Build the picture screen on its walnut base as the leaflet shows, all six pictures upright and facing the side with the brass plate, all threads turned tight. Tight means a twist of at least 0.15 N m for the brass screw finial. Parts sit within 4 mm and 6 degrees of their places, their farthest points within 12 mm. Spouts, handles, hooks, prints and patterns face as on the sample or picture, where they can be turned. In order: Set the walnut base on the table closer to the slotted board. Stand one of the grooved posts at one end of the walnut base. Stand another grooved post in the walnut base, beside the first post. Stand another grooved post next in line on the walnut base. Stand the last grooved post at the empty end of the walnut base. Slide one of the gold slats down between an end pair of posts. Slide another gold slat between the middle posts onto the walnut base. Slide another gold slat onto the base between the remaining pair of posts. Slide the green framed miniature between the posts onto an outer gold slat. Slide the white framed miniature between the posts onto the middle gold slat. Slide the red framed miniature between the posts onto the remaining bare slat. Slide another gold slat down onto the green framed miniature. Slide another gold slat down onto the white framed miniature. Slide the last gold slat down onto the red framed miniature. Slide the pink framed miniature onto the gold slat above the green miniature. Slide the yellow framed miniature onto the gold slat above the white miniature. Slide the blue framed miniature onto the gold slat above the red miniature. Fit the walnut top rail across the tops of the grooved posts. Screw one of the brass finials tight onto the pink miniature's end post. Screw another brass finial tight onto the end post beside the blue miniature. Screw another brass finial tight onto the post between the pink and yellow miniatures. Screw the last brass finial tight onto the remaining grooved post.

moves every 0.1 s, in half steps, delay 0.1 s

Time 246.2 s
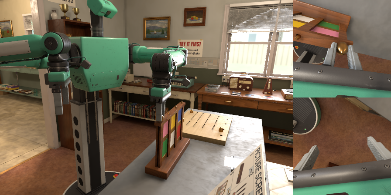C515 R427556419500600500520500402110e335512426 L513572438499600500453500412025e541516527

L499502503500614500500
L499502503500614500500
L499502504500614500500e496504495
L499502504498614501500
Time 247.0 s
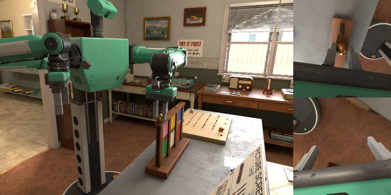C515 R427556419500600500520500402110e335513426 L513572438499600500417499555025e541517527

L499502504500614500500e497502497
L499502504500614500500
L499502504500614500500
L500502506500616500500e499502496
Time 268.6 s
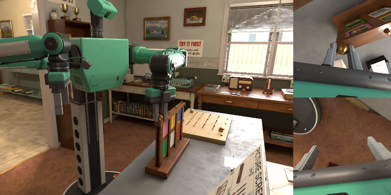C515 R427556419500600500520500402110e335513426 L512573438500600501588500547025e541518527

L501498504500510500500
L501498504500514500500e497494497
L499498504498520501500
L499498504498524501500
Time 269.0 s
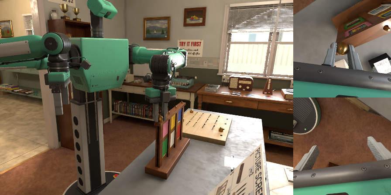C515 R427556419500600500520500402110e335513426 L512573438500600501592500540025e541517527

L499498504500524500500
L501498504500522500500
L501498504500522500500
L499498504500522500500
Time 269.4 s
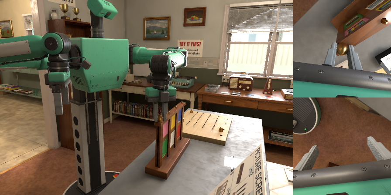C515 R427556419500600500520500402110e335513426 L512573438500600500597500524024e541518527

L499498504500524500500
L499498504500524500500
L501498504500522500500
L501498504500516500500
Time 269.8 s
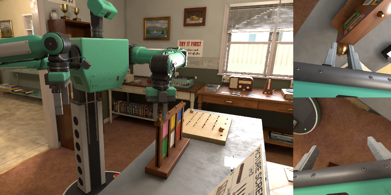C515 R427556419500600500520500402110e335513426 L512573438500600501600500510024e541518527

L499498504500496500500
hold
hold
hold
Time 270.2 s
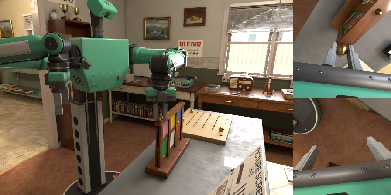C515 R427556419500600500520500402110e335513426 L512573438500600501600500507024e541518527

hold
L499498504500512500500
L499498504500526500500
L501498502500524500500
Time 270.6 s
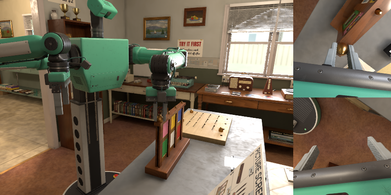C515 R427556419500600500520500402110e335513426 L512573438500600501600500503024e541518527

L501498502498512501514
hold
hold
hold
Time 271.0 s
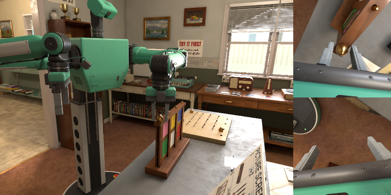C515 R428556419500600500520500402110e335513426 L512573438500600500600500495038e541518527

L499494504
L499476504
L501458504500500500504
L507452508500494500500
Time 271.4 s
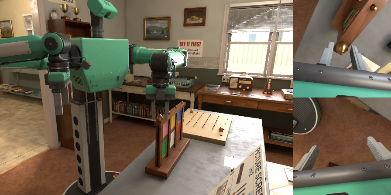C515 R427556419500600500520500402110e335513426 L512570438500600500600500495038e541518527

L513458515500488500500
L523470526500482500500e518480517
L534482534500474500500
L540492542500466500500
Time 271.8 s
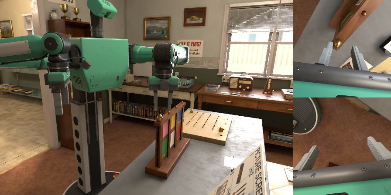C515 R427556419500600500520500402110e335513426 L516562441500600500600500505042e544513530

L546498546501462502500
L547500548501460502500
L546502546500462500500
L546504546502462499500e529496539
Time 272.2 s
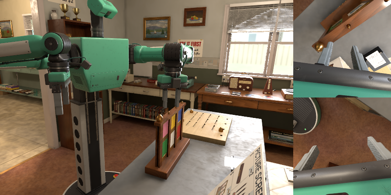C515 R428556419500600500520500402110e335513426 L525562450499600500595501532042e552513539

L546506546502460499500e530498541
Re503500497 L546508546500460500500e528506544
L546510546500462500500e528508544
Re505506496 L548516548500462500500e524512545
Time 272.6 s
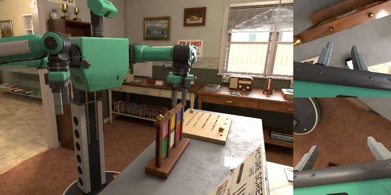C515 R427557419500600500520500402110e335512426 L535564459499600500582500558042e559513549

L548512546500462500500
L547524548500462500500
L545522545500462500500
L546530546500460500500
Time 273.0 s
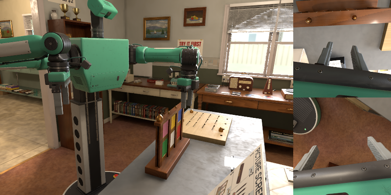C515 R427556419500600500520500402110e335513426 L547569470499600500559500581042e566516562

L546532546500460500500
L547532548500462500500e518510543
Re503502497 L547532548500462500500
L546530546500462500500
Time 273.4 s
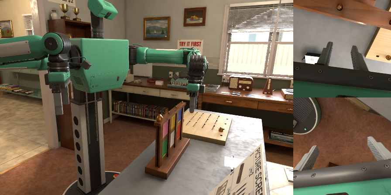C515 R427557419500600500520500402110e335514426 L555576478499600500537500593042e569519569

L546530546500460500500
L547534548500460500500
L546532546500462500500
L546532546500462500500
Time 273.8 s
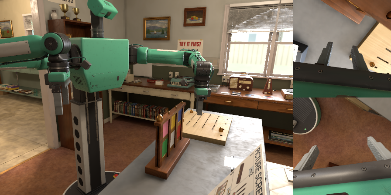C515 R427556419500600500520500402110e335514426 L566583488499600500505500600042e572522582

L546532546500462500500
L548532546500462500500
L546532546500460500500
L546532546500460500500
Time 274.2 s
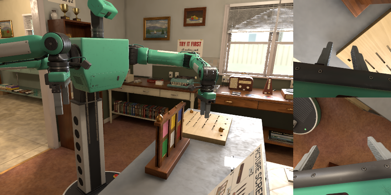C515 R427556419500600500520500402110e335514426 L575590496499600500481500598042e573525589

L546530546500462500500
L546532546500462500500
L546532546500462500500e501508529
L546532546500462500500
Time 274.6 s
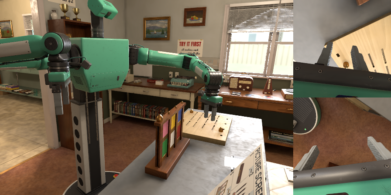C515 R428556419500600500520500402110e335514426 L585597505499600499453500588042e573529597

L546532546500462500500
L546532546500460500500
L546530546500460500500
L546532546500462500500
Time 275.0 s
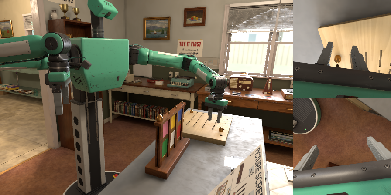C515 R428556419500600500520500402110e335514426 L596605516499600499427500569042e573531605

L546532546502462499500
L543530545502462499500e498508513
L540528540499466498500e498506513
L534522534499472498500e497506511
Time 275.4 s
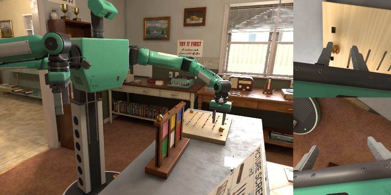C515 R428556419500600500520500402110e335514426 L605611524499600500413499549042e573533608

L528518529500476500500
L517512522500482500500
L511508513500488500500
L504502507
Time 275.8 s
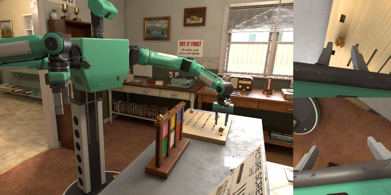C515 R428556419500600500520500402110e335514426 L610615529499600499406499535042e572534611

L501500502
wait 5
L498498501
hold
hold
hold
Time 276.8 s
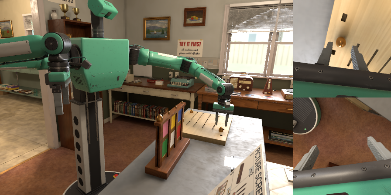C515 R428556419500600500520500402110e335514426 L611615529499600499406499533042e572535611

L501512502
L503526503
L503534503
L501530502
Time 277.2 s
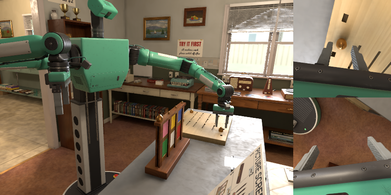C515 R428556419500600500520500402110e335514426 L611619529499600499406499533042e572536610

L499524503
L499516503
L499508503
hold
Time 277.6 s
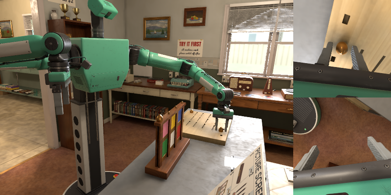C515 R428556419500600500520500402110e335514426 L611624529499600499406499533042e571539609

hold
L498500501500502500460
L498500501500502500460
L499498503499500498464
hold
